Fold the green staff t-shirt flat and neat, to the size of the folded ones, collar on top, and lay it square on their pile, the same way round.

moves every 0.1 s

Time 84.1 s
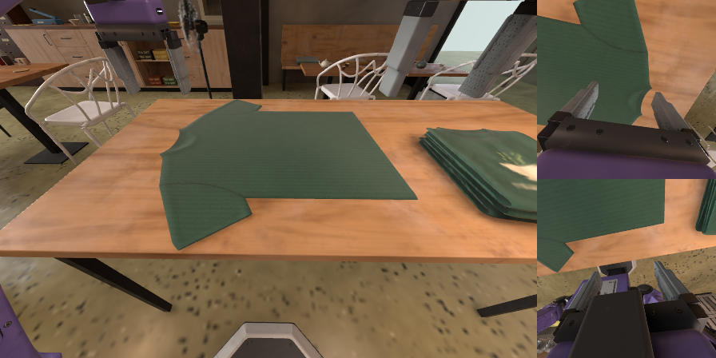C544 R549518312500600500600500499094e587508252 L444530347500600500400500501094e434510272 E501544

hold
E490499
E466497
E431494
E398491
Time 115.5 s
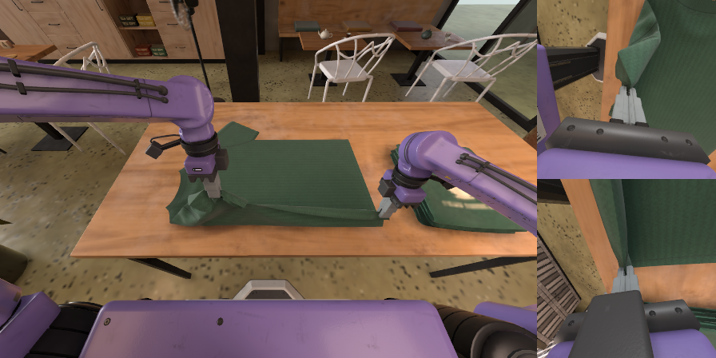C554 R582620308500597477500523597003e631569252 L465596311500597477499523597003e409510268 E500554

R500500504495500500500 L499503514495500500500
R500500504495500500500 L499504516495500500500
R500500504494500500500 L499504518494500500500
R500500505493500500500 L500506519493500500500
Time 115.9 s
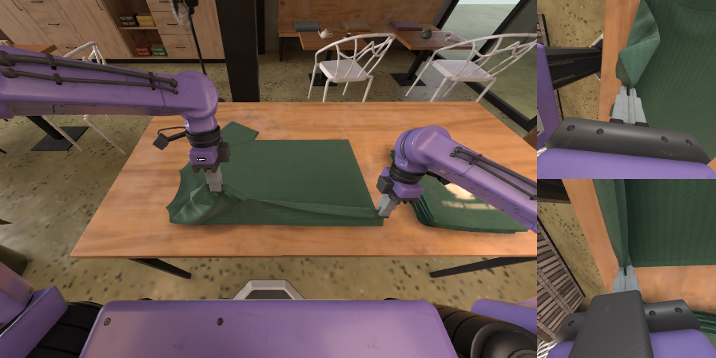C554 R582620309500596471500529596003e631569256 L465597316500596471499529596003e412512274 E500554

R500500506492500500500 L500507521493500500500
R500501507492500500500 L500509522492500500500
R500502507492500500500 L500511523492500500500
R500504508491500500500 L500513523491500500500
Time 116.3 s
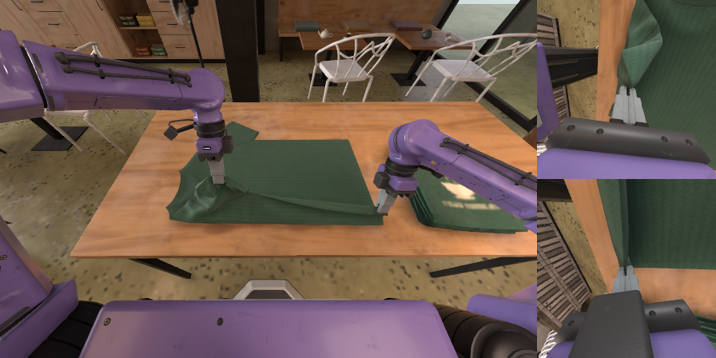C554 R582620311500592462500538592003e629568262 L465600324500592462499538592003e416516283 E500554

R500505508490500500500 L500516523491500500500
R500506508490500500500 L500518523490500500500
R499507507491500500500 L499520522491500500500
R499507507492500500500 L500521521491500500500
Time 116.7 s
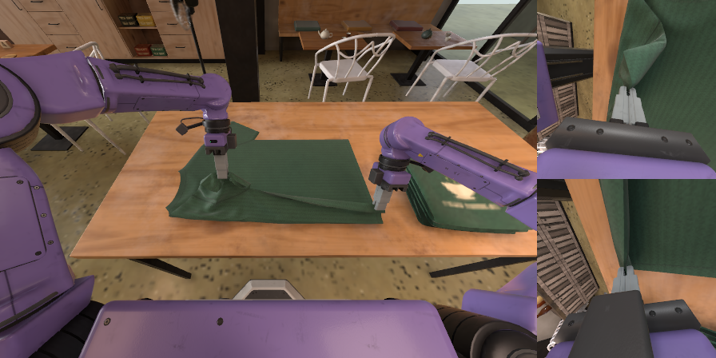C554 R582623314500587451500549587003e626567269 L464607332500587451499549587003e422524293 E500554

R500507506492500500500 L500521519492500500500
R500506505492500500500 L500522517493500500500
R500506505493500500500 L500522515494500500500
R500506504494500500500 L500522513494500500500
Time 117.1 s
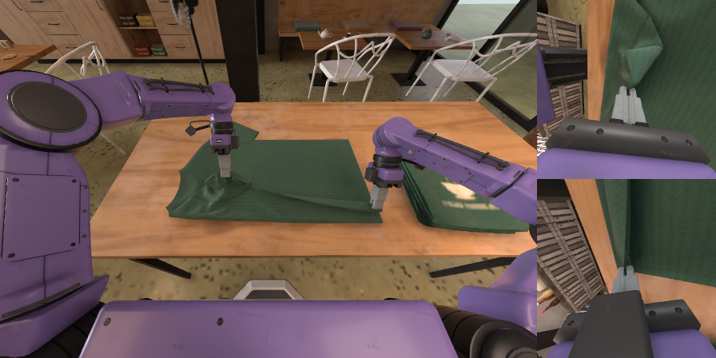C554 R582625316500583444500556583003e623567274 L464614338500582443499557582003e427534301 E500554

R500506503494500500500 L500521510494500500500
R500506502495500500500 L499520508495500500500
R500506502495500500500 L500519507496500500500
R500505502496500500500 L500518506497500500500
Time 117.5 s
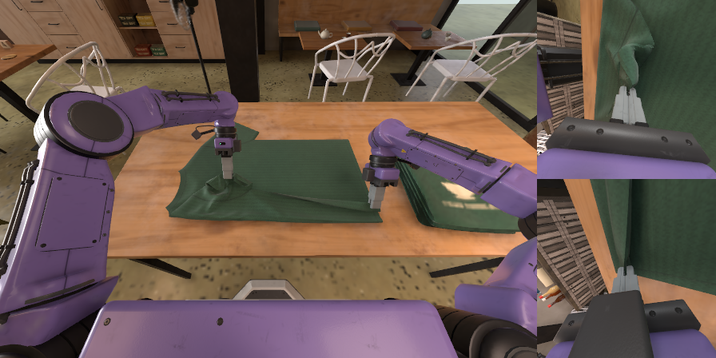C554 R582627317500579439500561579003e621567278 L464621341500579439500561579003e431542305 E500554

R500504501 L500516505497500500500
R500504501497500500500 L500514503497500500500
L500512502
R500502500498500500500
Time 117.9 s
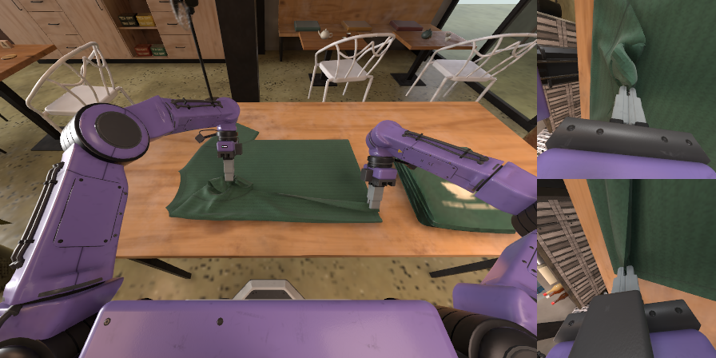C554 R582628317500577436500564577003e620567280 L465626342500577436499564577003e433548308 E500554

hold
L500500500
hold
hold
R500500499 L500502497
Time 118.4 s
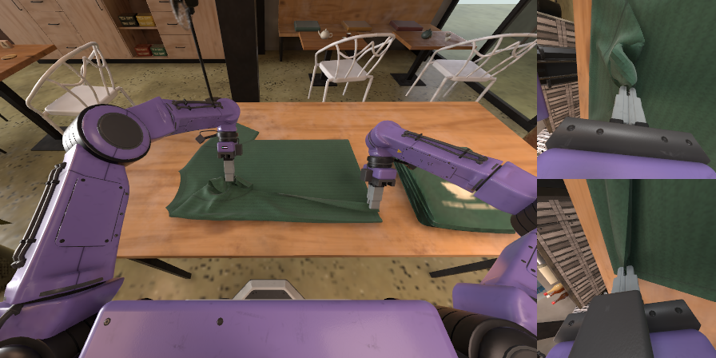C554 R582628317500577436500564577003e620567280 L465627342500577436499564577003e433549308 E500554

R500501498 L499504494
R500501497 L499505492499500500500
R500501497500500500513 L499504491499500500513
R500498495 L500501491
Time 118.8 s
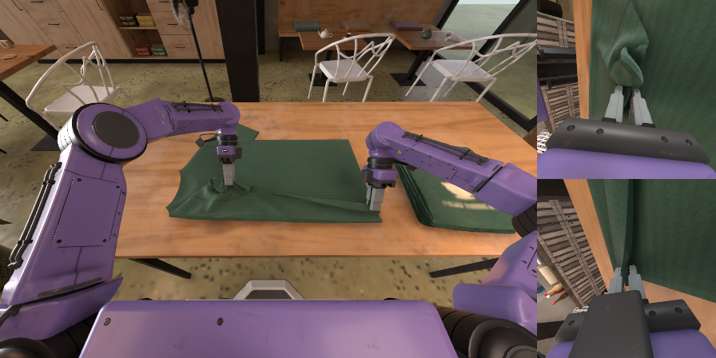C554 R582629317500577436500564577016e620567280 L464628340500576436500564576016e432548308 E500554

R500496493500500500520 L500497491500500500516
R500493491 L500494491
R500493491500500500516 L500492491500500500516
R500492491 L500492491
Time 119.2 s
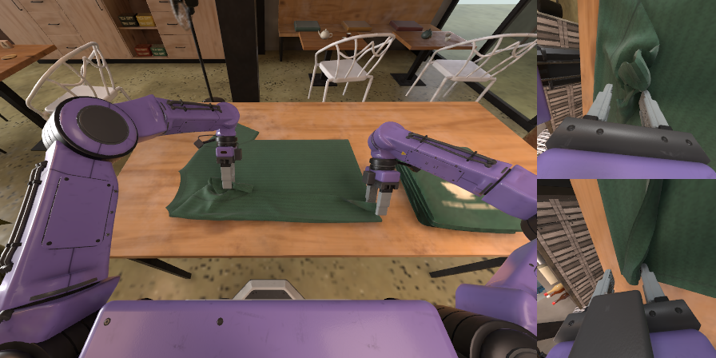C554 R582627314500577436500564577049e621566278 L464626337500577436500564577048e430545307 E500554

R500493491500500500516 L500493491500500500517
R500493491 L500493491
R500493492 L500493492
R500495494 L500494494
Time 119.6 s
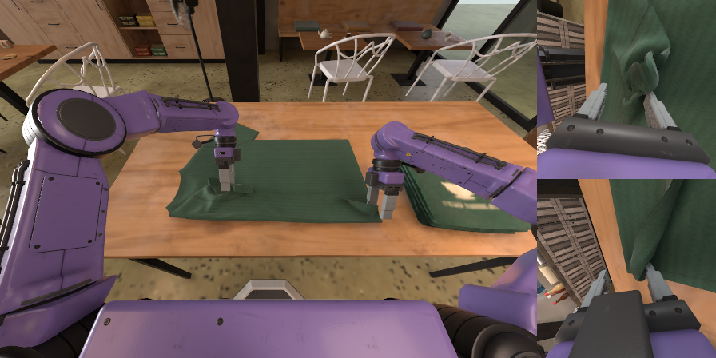C554 R582624311500577436500564577065e623565275 L464624334500577436499564577065e429541305 E500554

R500497497
hold
hold
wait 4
R499501500503500500500 L499501500503500500500
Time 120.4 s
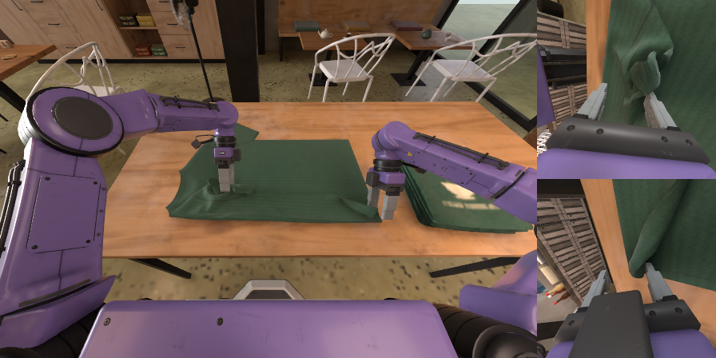C554 R582624310500577436500564577065e623565274 L464623333500577436499564577065e428540304 E500554

R499502500506500500500e505507492 L498502500506500500500
R499503501509500500500 L497503501510500500500
R500504501511500500500 L497503501512500500500e487487491
R500505502513500500500 L497503501513500500500
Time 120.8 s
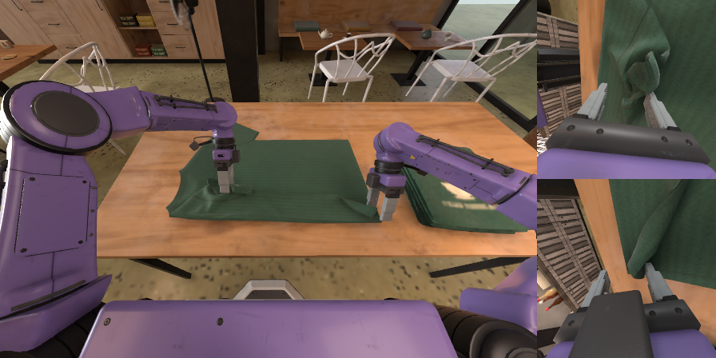C554 R582625311500582443500557582065e625568271 L464625333500582443499557582065e426537302 E500554

R500505502515500500500 L496504502514500500500
R499504503516500500500 L495504503516500500500
R499504504517500500500 L495504504517500500500
R499504505517500500500 L495504504517500500500
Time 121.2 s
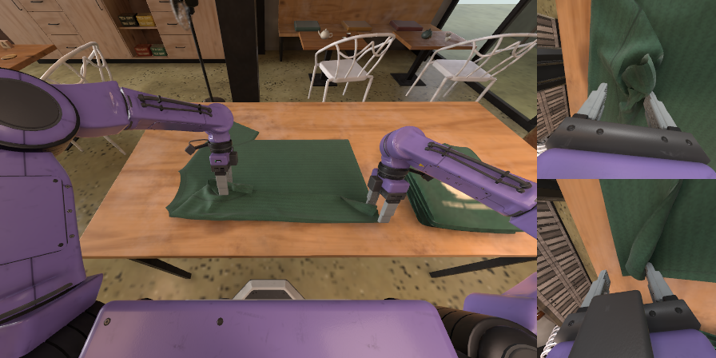C554 R581627312500591460500540591065e628569264 L462626334500591459499541591065e421531298 E500554

R499505506517500500500 L495504506517500500500
R499504508516500500500 L494504510516500500500
R498504512515500500500 L494504514515500500500
R499503517515500500500 L494503518515500500500
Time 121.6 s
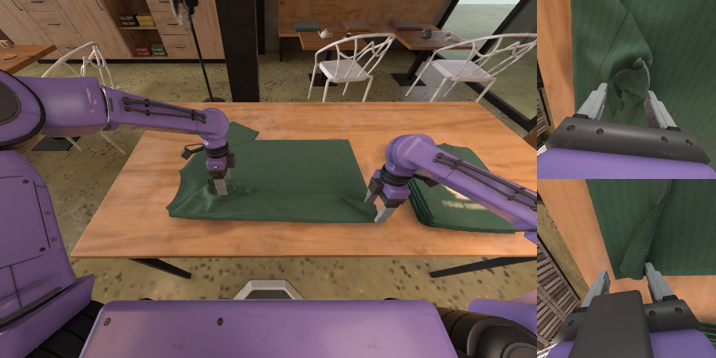C554 R581628315500598478500522598065e630570258 L460627337500598478499522598065e419527294 E500554

R499503520514500500500 L495503522514500500500
R499501523512500500500 L496501525512500500500
R499500524509500500500 L497500527509500500500
R500500527506500501500 L498500530506500500500
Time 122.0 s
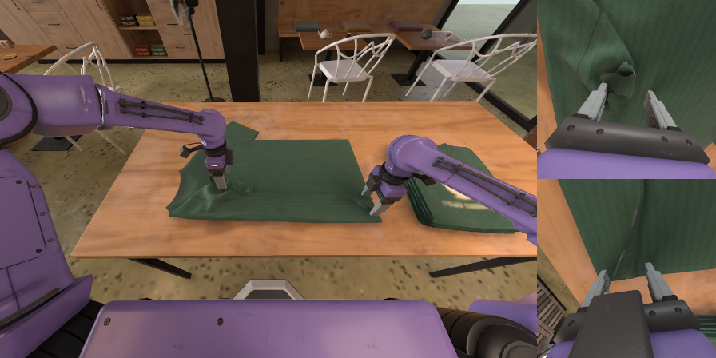C554 R581629322500600493499507600065e630570258 L459628346500600493499507600065e419526293 E500554

R500500530505500501500 L498500533505500500500
R500500531505500500500 L499500534505500500500
R499499531505500500500 L500500532505500500500
R500498528 L500499529
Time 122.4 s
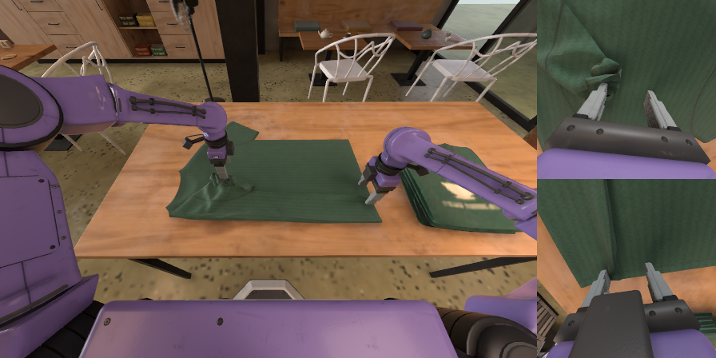C554 R581629331500600498499502600065e628569264 L458628356500600498499502600065e421529296 E500554

R500498526e493501518 L500498527
R500498523e493502517 L500498524
R500499522 L501498523
R500499520 L501499520
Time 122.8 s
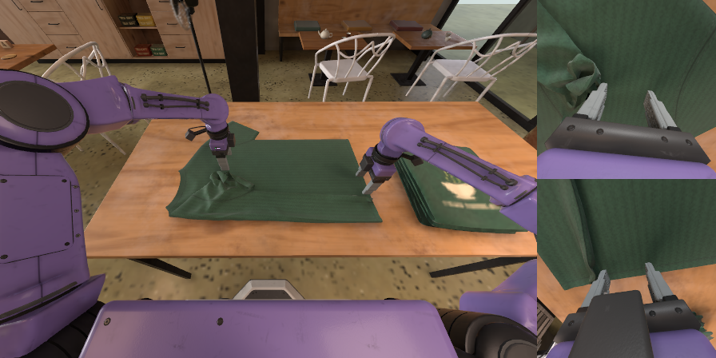C554 R581628341500600500500500600065e625569270 L459627366500600500499500600065e424534300 E500554

R501499518 L501499518
R500498515 L501499515
R500498513 L500498513
R500499509
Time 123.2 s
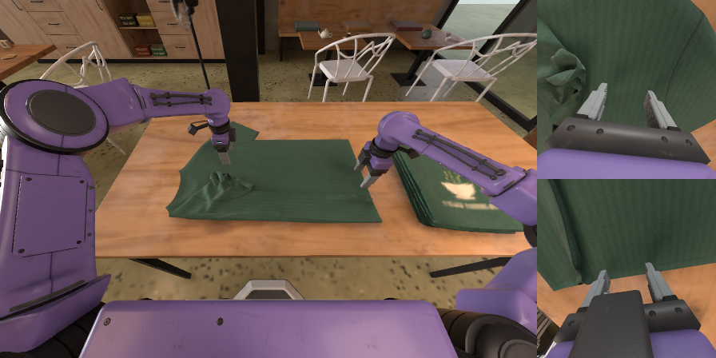C554 R581628347500600500500500600065e623569275 L459627372500600500499500600065e426537303 E500554

L500499504
hold
hold
hold
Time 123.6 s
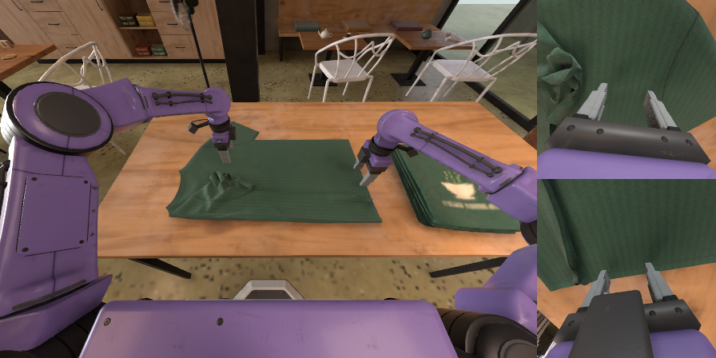C554 R581628348500600500499500600065e623569276 L459627373500600500499500600065e426538303 E500554

L500497498500503500497
L500494496500506500496
L499491494500508500500
L499490493500510500497
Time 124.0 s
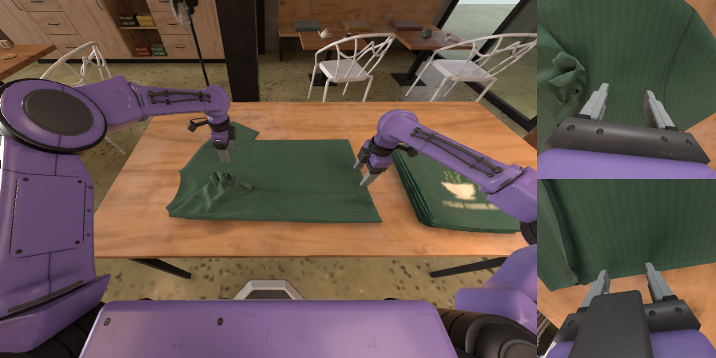C554 R581628348500600500500500600065e623569275 L459625371500600500506500600058e425537302 E500554

L499489491500511500500
L499488490500513500497
L499488488500514500500e487492492
L499489487500515500496e486493492
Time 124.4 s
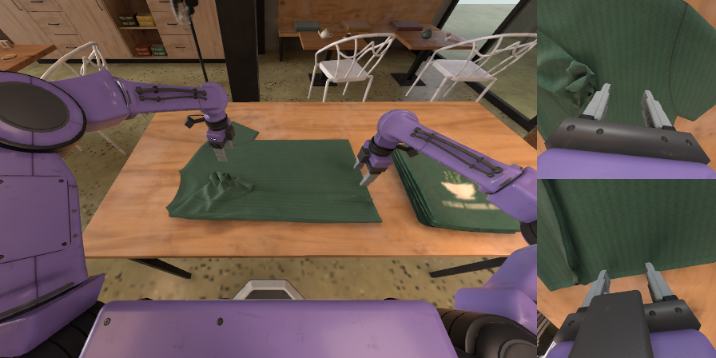C554 R581628348500600500500500600065e623569275 L458621368500600500522500598051e422534300 E500554

L499492485500516500500
L498495483500517500496
L499497480500519500500
L498499478500522500497
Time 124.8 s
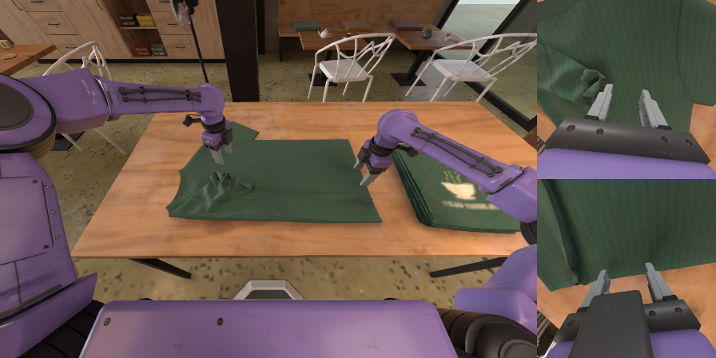C554 R581628348500600500500500600065e623569275 L458619362500600501542499591044e417531297 E500554

L499499475500523500500
L498500474499524500496
L499500474499523500500
L498500475499523501497
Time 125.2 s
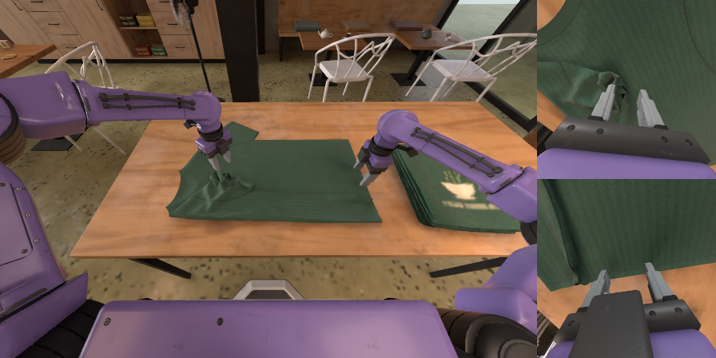C554 R581628348500600500500500600065e623569275 L458619353500600500566500575037e411529293 E500554

L499500478500521500500
L498500481500520500500
L499502485500516500500
L499503488500513500500e490504497
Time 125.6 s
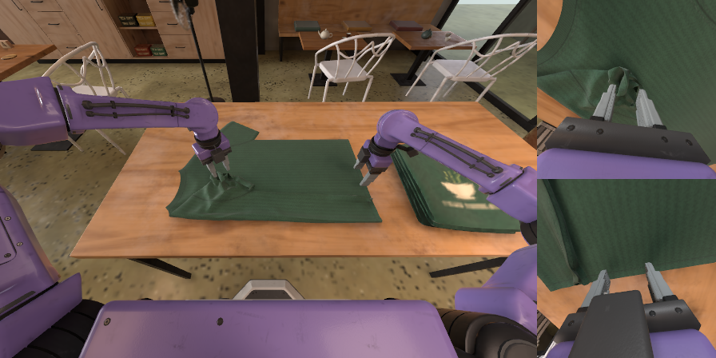C554 R581628348500600500500500600065e623569275 L457619346500600500582500558037e406529290 E500554

L499505491500510500500e492505499
L499506493499508500497e493505500
L499506495500506500500e496504501
L499506496500505500500
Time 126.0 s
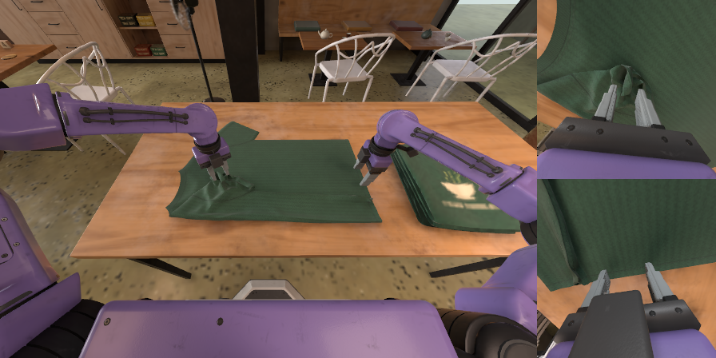C554 R581628348500600500500500600065e623569275 L457621344500600500587500549034e404531290 E500554

L500504497500504500500
hold
hold
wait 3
L501502499
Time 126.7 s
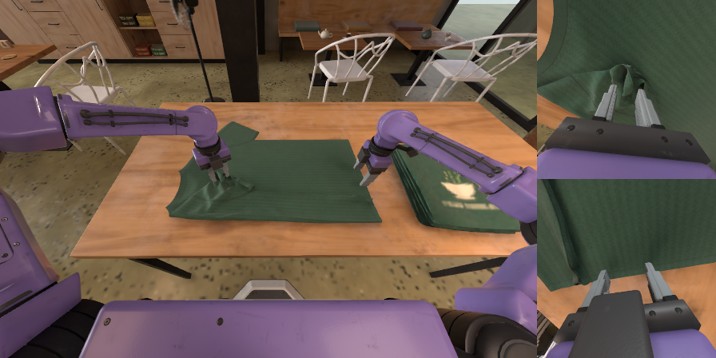C554 R581628348500600500500500600065e623569275 L457622344500600500588500547034e403531290 E500554

L503505497
L504508496
L504511497
L502513498
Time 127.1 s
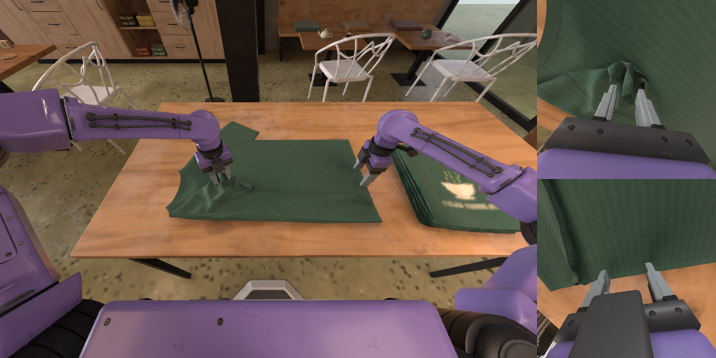C554 R581628348500600500500500600065e623569275 L458625343500600500588500547034e404532291 E500554

L501514499
L500513500
L500511500
hold
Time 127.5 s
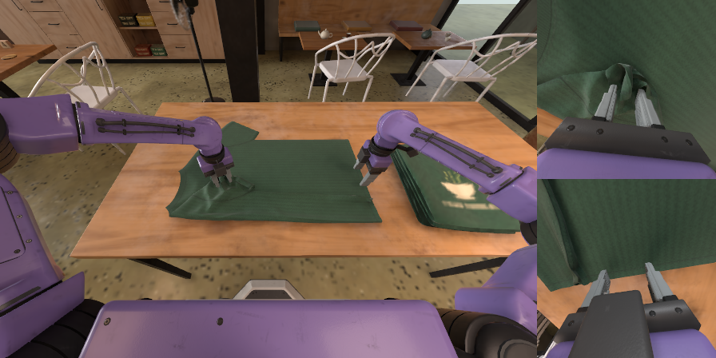C554 R581628348500600500500500600065e623569275 L458629343500600500588500547034e405533292 E500554

hold
hold
L500500500500500500490
L500500500500500500490
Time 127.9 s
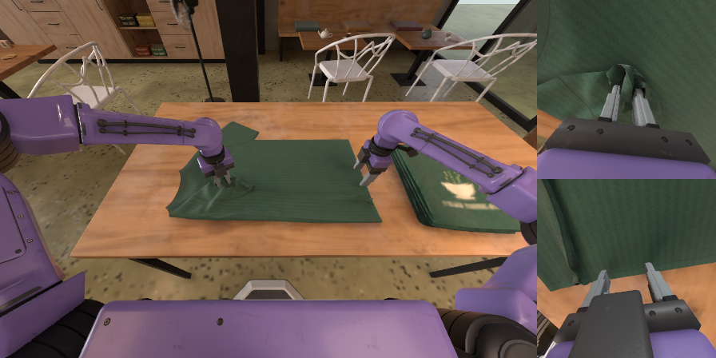C554 R581628348500600500500500600065e623569275 L458630343500600500588500547024e405533292 E500554

L500500500500500500490
L500500500500500500490
L500500500500500500493
L500500500500500500493
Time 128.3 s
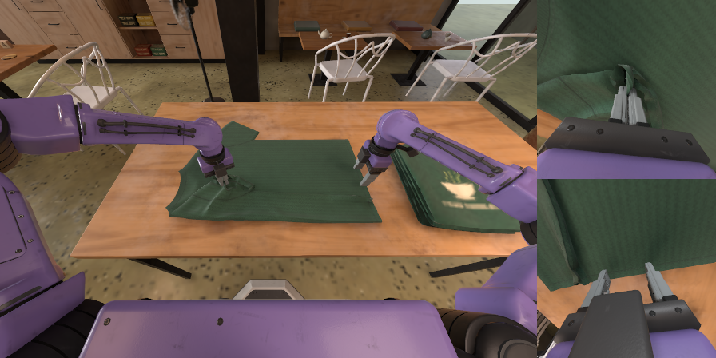C554 R581628348500600500500500600065e623569275 L458630343500600500588500547005e405533293 E500554

hold
L500500500500500500495
hold
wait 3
L499497500
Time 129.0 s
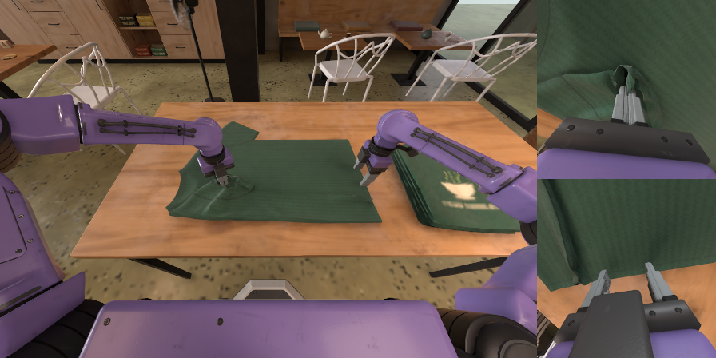C554 R581628348500600500500500600065e623569275 L458630343500600500588500547003e405533293 E500554

L499493501
L499490503
L499488505
L498488508
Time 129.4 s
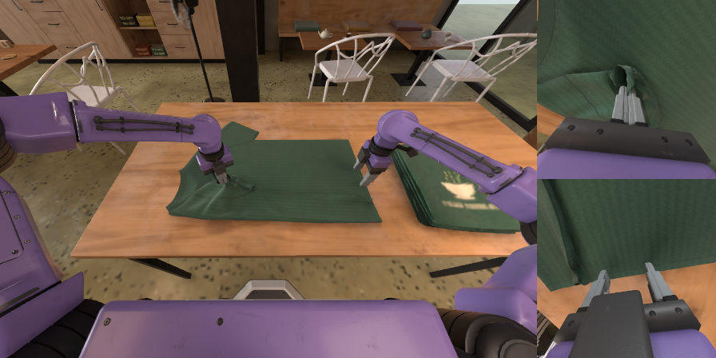C554 R581628348500600500500500600065e623569275 L458627343500600500588500547003e405532292 E500554

L498489509499500500500
L497490512496500500500
L497491514494500500500
L497492518492500500500
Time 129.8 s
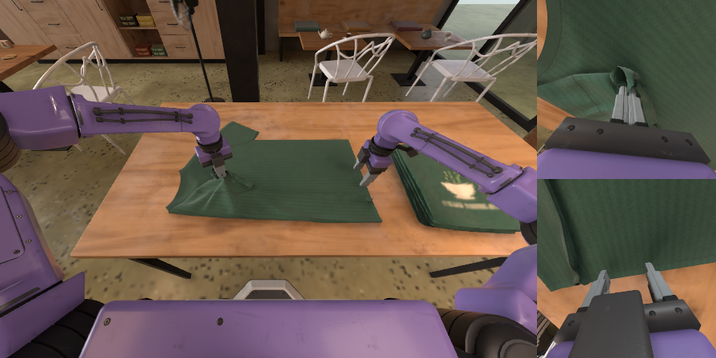C554 R581628348500600500500500600065e623569276 L457623347500600496588501547003e406533293 E500554

L497495519492500500500
L498498519492500500500
L499501517492500500500
L499503516492500500500
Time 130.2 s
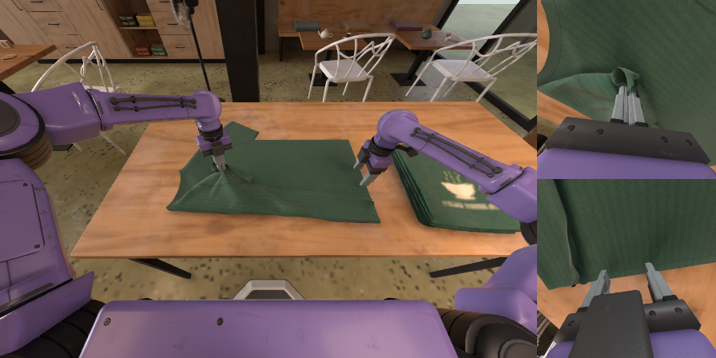C554 R581628348500600500500500600065e623569275 L456622354500599486588506547003e410537298 E500554

L500506515493500500500
L500508513494499500500
L500509511495500501500
L500508509495500501500
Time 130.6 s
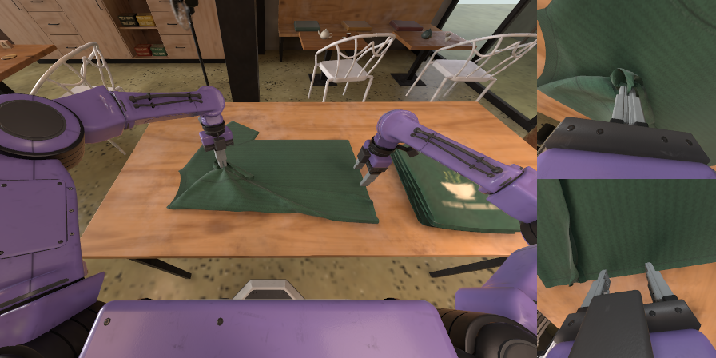C554 R581628348500600500500500600065e623569275 L456624358500598478588510546003e416542302 E500554

L500508507496500500500
L501506504
hold
hold
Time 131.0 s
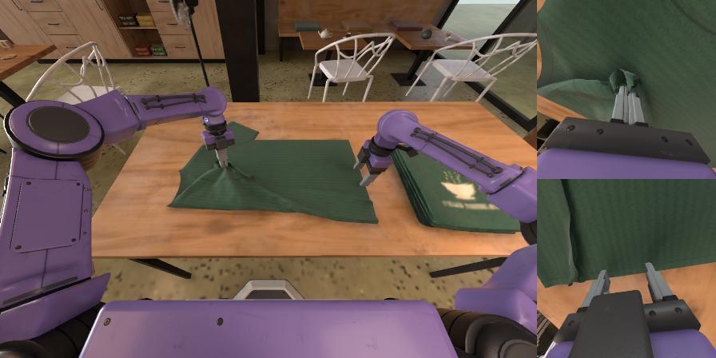C554 R581628348500600500500500600065e623569275 L456627360501597474588512546003e418546305 E500554

hold
hold
hold
L500495499
L500490497501500501500
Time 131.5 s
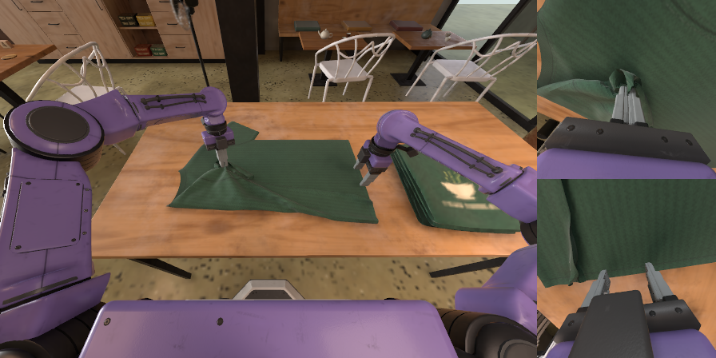C554 R581628348500600500500500600065e623569275 L456627360501597474588512546003e418545304 E500554

L500485495502500501500
L499483494503500500500
L499481492503500500500
L499480491503500500500
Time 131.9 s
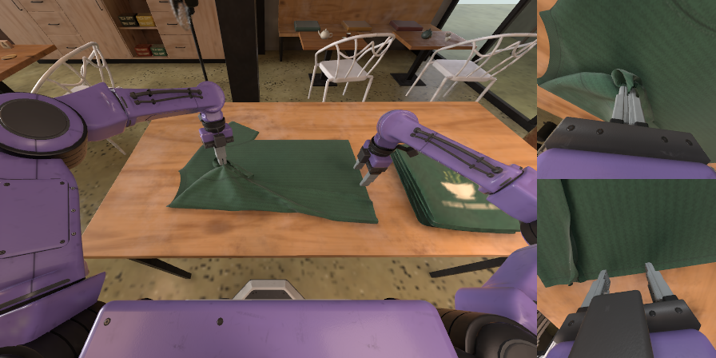C554 R581628348500600500500500600065e623569275 L456621358500598478588510546003e416541302 E500554

L500479489503500500500e488485488
L500478489504500500500e487485487
L500477487504500500500e487484485
L500476486505500500500e488482483
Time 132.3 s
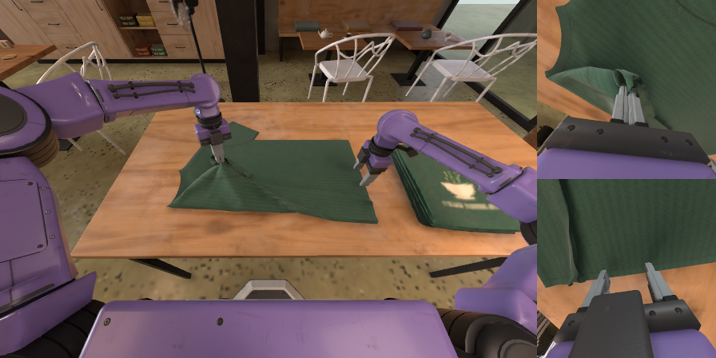C554 R581628348500600500500500600065e623569275 L456613355500598483588508547003e412535297 E500554

L500475483504500500500e487482481
L500475481504500500500
L500475478504500500500
L500475476504500500500
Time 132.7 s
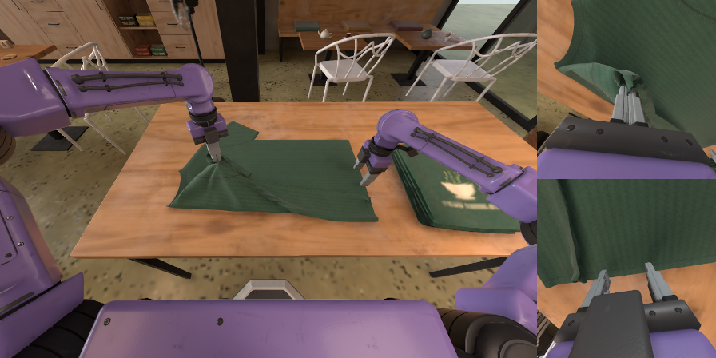C554 R581628348500600500500500600065e623569275 L456605348500599488588505547003e407529290 E500554

L501476474504500500500
L501477472504500501500
L501480471504500501500
L501483469504500500500
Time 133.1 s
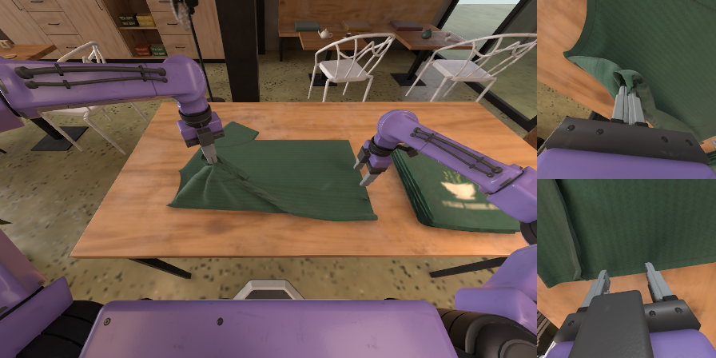C554 R581628348500600500500500600065e623569275 L457597339500600494588503547003e402523281 E500554

L500486467503500500500
L500488465503500500500
L500492466502500500500
L501496468502500500500e486499480
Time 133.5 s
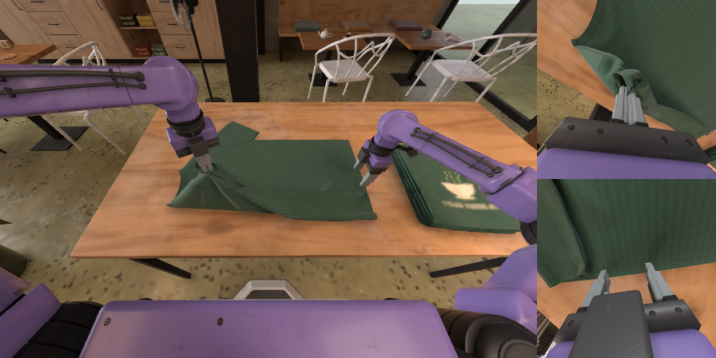C554 R581628348500600500500500600065e623569275 L457592327500600499588500547003e397519272 E500554

L501502472
L501508476
L500513479
L500515481
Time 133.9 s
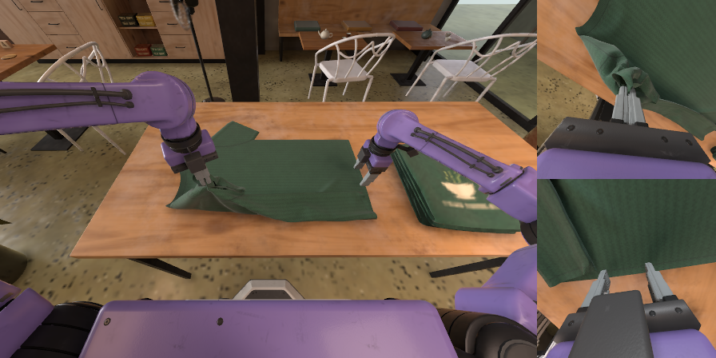C554 R581627348500600500500500600065e623569275 L457594318500600500588500547003e393520267 E500554

L500515483
L501514485e491507500
L500513486e490510502
L500512488e489511503
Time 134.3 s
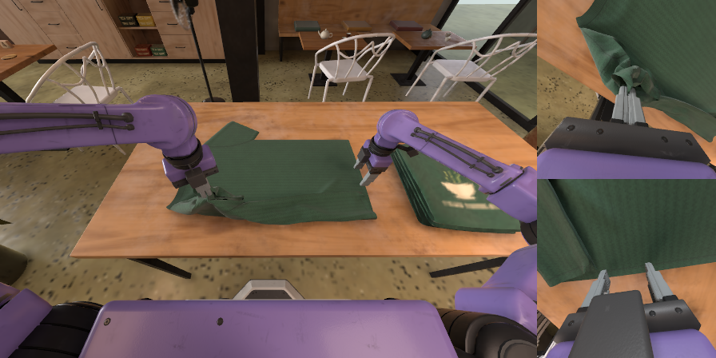C554 R581627348500600500500500600065e623569275 L457599313500600500588500547003e391522267 E500554

L500511489e492508501
L500510490
L501508491
L500507493
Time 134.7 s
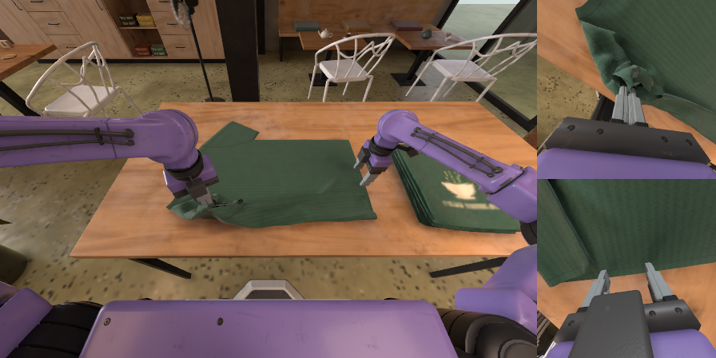C554 R581627348500600500500500600065e623569275 L457603309500600500588500547003e389524267 E500554

L500504496
hold
hold
hold
L500500500
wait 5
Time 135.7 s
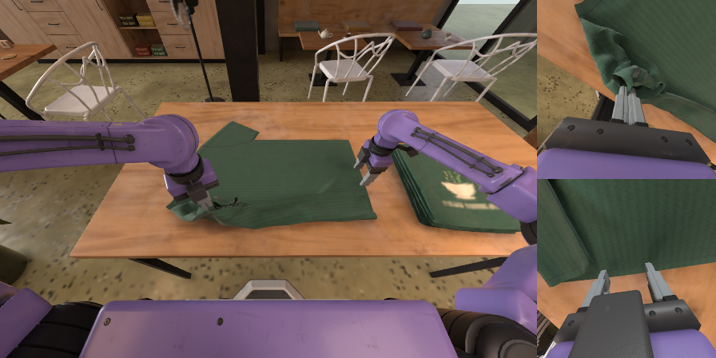C554 R581627348500600500500500600065e623569275 L457604308500600500588500547003e388524267 E500554

L500500504
L500500509499500500500
L499500513498500500500
L499500516497500500500
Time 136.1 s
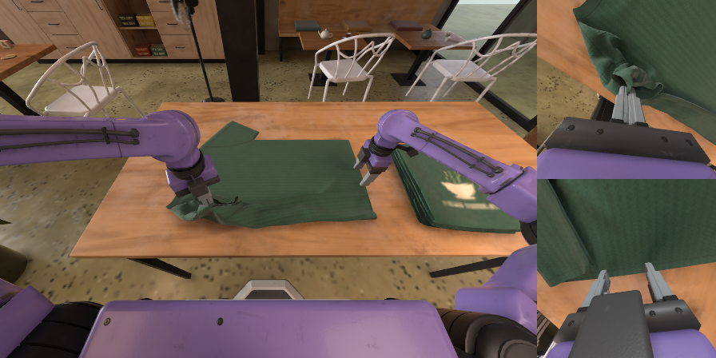C554 R581627348500600500500500600065e623569275 L457604311500600498588501547003e389524269 E500554

L499501517497500500500
L499501519497500500500
L499504520497500500500
L499506522497500500500
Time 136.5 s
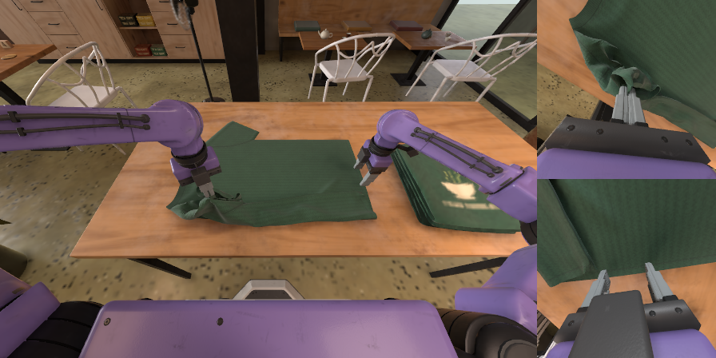C554 R581627348500600500500500600065e623569275 L457605318500600494588503547003e392525273 E500554

L499510523497500500500
L499513523496500500500
L499516521496500500500
L499517520496500500500
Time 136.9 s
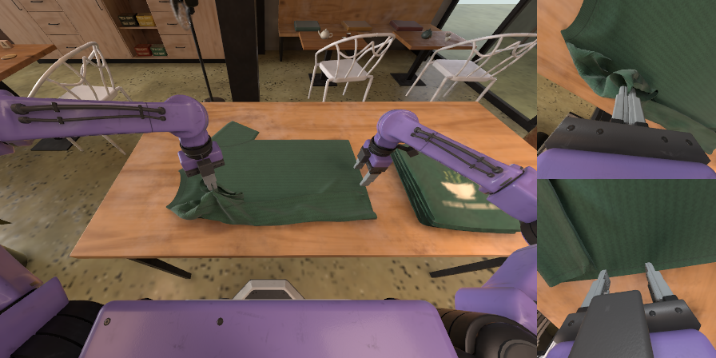C554 R581627348500600500500500600065e623569275 L457609325500599489588506547003e396527280 E500554

L499518519497500500500
L499519518497500500500
L499520516
L499520514498500499500
